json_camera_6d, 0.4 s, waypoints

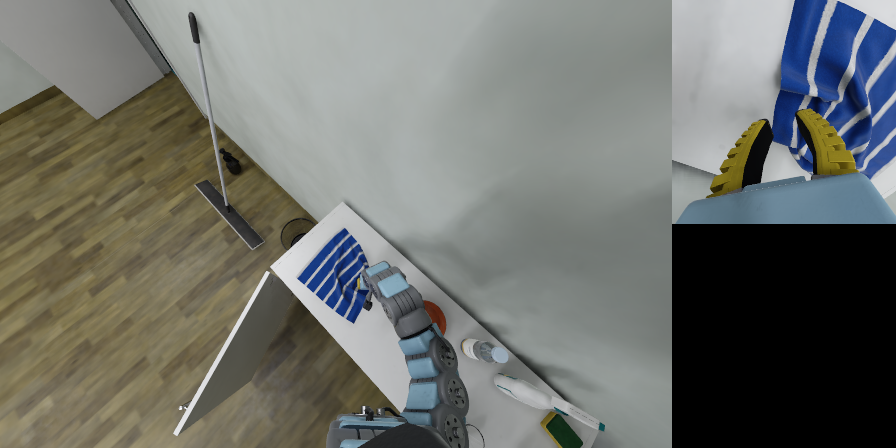R 124 237 918, 0 37 93, -100 -1 0, 34. Base. Head -25 69. Camera 1809, 0 -36 -93
{"arm": {"position": [0.124, 0.237, 0.918], "rotation": [-0.013, 0.930, -0.367, -1.000, -0.014, 0.001], "gripper": 0.034}, "base": [0.000, 0.000, 0.000], "head": [-0.433, 1.200]}

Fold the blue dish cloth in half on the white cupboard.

{"arm": {"position": [0.127, 0.231, 0.920], "rotation": [0.266, 0.897, -0.354, -0.964, 0.246, -0.099], "gripper": 0.042}, "base": [0.000, 0.000, 0.000], "head": [-0.433, 1.200]}
